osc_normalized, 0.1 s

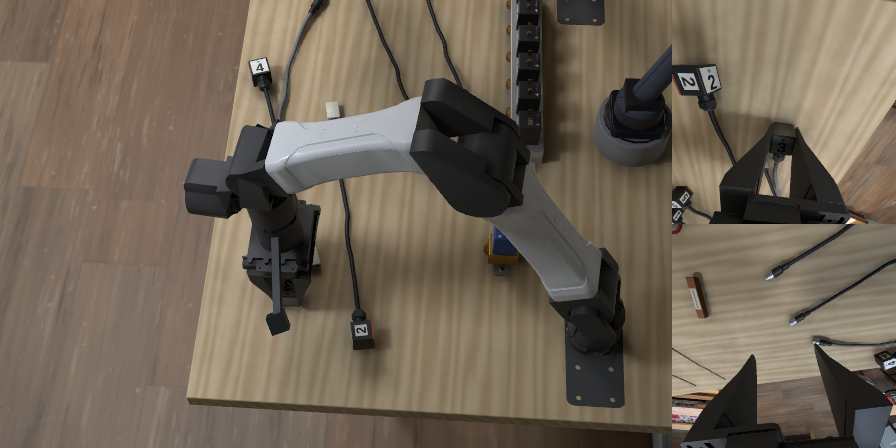R 400 -292 119, -1 0 -100, -1 100 0, 75. L 444 286 22, -7 -3 -100, 100 -2 -7, 27. Camera 272 926 1281, 8 -51 -86, -100 -8 -5

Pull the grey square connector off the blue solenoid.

[0.000, 0.000, 0.000, 0.000, 0.000, 0.000, -1.00, 0.013, -0.002, -0.013, -0.003, -0.016, 0.000, -0.14]
